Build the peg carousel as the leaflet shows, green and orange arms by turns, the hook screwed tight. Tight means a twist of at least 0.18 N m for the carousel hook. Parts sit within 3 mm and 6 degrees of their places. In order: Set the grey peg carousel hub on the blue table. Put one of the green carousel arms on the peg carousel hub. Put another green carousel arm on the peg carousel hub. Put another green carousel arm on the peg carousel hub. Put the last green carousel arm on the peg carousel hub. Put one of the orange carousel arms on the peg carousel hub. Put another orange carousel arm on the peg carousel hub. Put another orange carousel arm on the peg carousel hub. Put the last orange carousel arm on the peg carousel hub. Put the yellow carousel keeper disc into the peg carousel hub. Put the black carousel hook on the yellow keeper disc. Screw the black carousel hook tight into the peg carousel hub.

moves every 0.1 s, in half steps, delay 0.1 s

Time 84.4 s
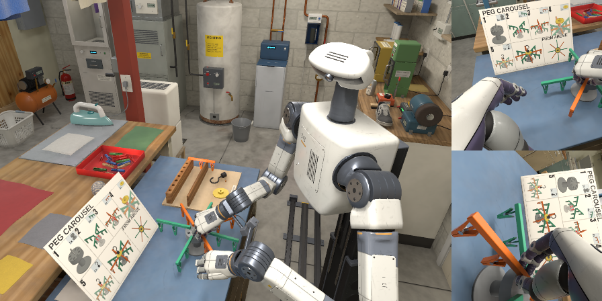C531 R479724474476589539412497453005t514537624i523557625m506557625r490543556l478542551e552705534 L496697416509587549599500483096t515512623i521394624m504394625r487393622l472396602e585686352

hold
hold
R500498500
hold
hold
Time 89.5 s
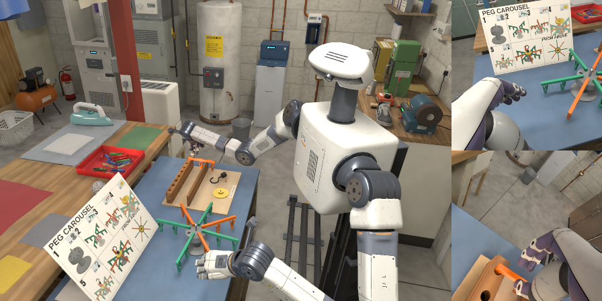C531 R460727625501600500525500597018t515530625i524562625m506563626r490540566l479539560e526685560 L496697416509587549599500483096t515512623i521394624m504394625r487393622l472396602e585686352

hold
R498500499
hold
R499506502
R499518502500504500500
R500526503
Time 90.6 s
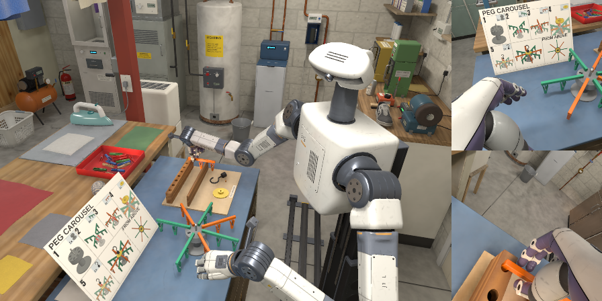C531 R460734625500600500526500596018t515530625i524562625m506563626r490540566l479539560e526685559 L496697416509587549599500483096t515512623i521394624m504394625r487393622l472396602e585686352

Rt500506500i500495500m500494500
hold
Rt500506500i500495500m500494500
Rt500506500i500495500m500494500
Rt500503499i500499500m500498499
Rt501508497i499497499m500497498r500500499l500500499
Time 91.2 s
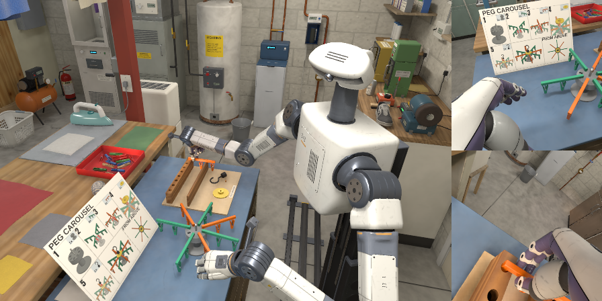C531 R460734625500600500526500596007t515535625i524558626m506558626r490540566l479539560e526685559 L496697416509587549599500483096t515512623i521394624m504394625r487393622l472396602e585686352

Rt501513495i499495498m500495497r500500497l501500497
Rt501514495i499494498m500494497
Rt501514495i499493497m499492496r500500497l501501497
Rr500500497l501500498
R500496500r500500497l500500498
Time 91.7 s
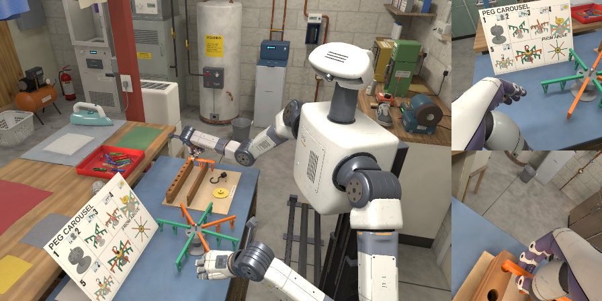C531 R460734625500600500526500596005t515537624i524557626m507557626r490540563l479540557e526685559 L496697416509587549599500483096t515512623i521394624m504394625r487393622l472396602e585686352

R500474500m500493497r500500497l500500498
R500448500
R500418493499494502500r500501497l500501498
R501404478499482502500
R501410448500460500500
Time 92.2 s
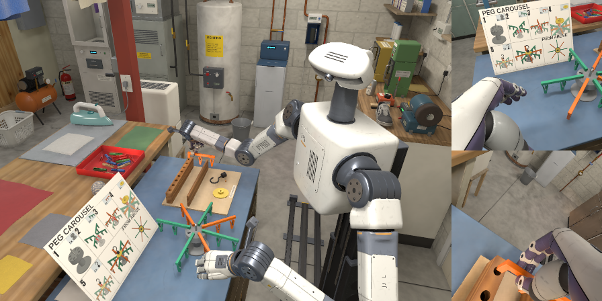C531 R460723625500600500524500597005t515537624i524557625m507557626r491540558l479540553e526685560 L496697416509587549599500483096t515512623i521394624m504394625r487393622l472396602e585686352

R501430421500440500500r499501499l500501498
R501458401500426500500
R501474396500422500500e574536495
R501490396498420499500r500501499e573528499
R499496397498420499500e568520503
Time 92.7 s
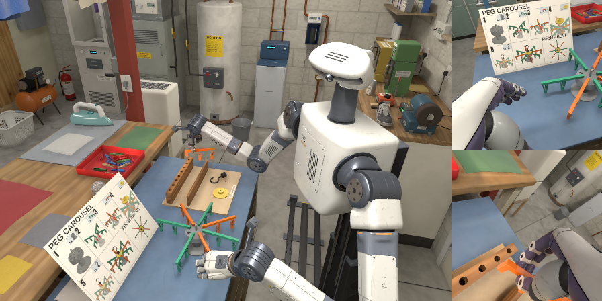C531 R460709605499600501472499596005t515537624i524557625m507557626r490541557l478542551e539693558 L496697416509587549599500483096t515512623i521394624m504394625r487393622l472396602e585686352

R499500397497420500500
R499502397499420502500
R499500397499420502500
R499500397499420502500
R498500396499420502500
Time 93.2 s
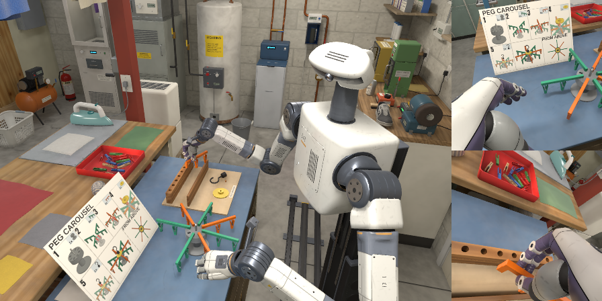C531 R460709580500600500419499559005t515537624i524557625m507557626r490542556l478542551e553697559 L496697416509587549599500483096t515512623i521394624m504394625r487393622l472396602e585686352

R498500396499420502500
R499500397499420502500
R499500397499420502500
R499500397500420500500
R499498397499422502500
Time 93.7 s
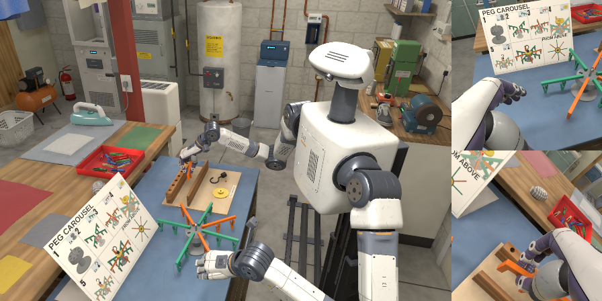C531 R459709558499600500400499504005t515537624i524557625m507557626r490542556l478542551e559695564 L496697416509587549599500483096t515512623i521394624m504394625r487393622l472396602e585686352

R497498398497422500500
R498500399497422500500
R498500399499420502500
R499500397499420502500e441486499
R497498398500420500500e431490489
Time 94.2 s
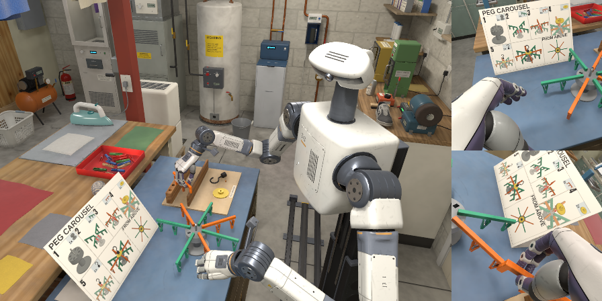C531 R459708531498600500423498437005t515537624i524557625m507557626r490542556l478542551e552690569 L496697416509587549599500483096t515512623i521394624m504394625r487393622l472396602e585686352

R497498398500422500500e424490478
R497498398500420500500t502513496r500501500e420488470
R499498397499422502500e418488459
R499498397499422502500e417488448
R499500397500422500500e414488438
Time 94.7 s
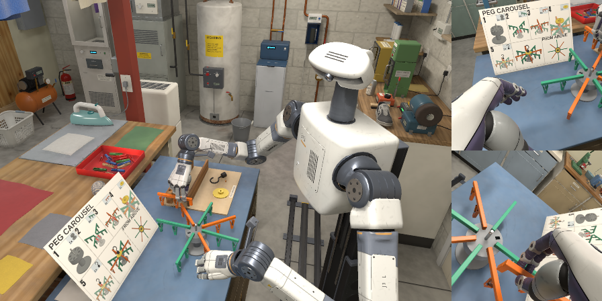C531 R459708507498600499477499403005t515537624i524557625m507557626r490543556l478542551e534687563 L496697416509587549599500483096t515512623i521394624m504394625r487393622l472396602e585686352

R499504397502422501500e414484428
R500512400502424501500e423484423
R499536414499436502500
R498560439500452500500
R500566467500474500500
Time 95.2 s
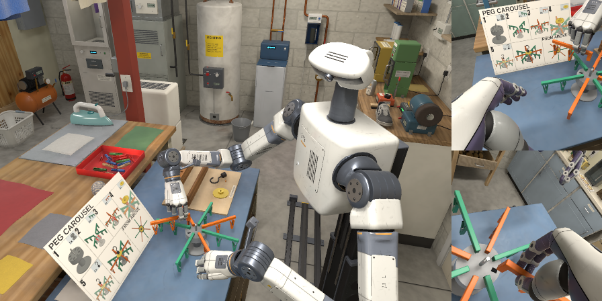C531 R459710485498600499532500405005t515537625i524557625m507557626r490543556l478542551e515684547 L496697416509587549599500483096t515512623i521394624m504394625r487393622l472396602e585686352

R501552488
R500532500
R500514503499500502500
hold
hold
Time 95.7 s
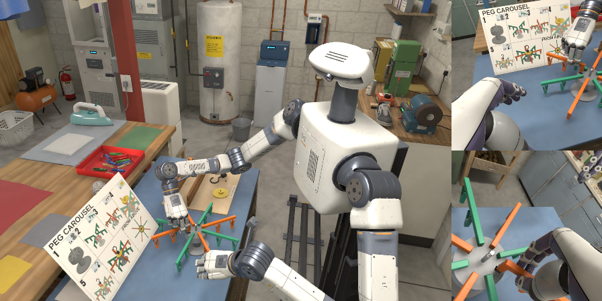C531 R458721481498600498544499410005t515537625i524557625m507557626r490543556l478542551e514685542 L496697416509587549599500483096t515512623i521394624m504394625r487393622l472396602e585686352

hold
R500500500
R500502500496500499500
R500506500
R500510500496500499500
R500512500
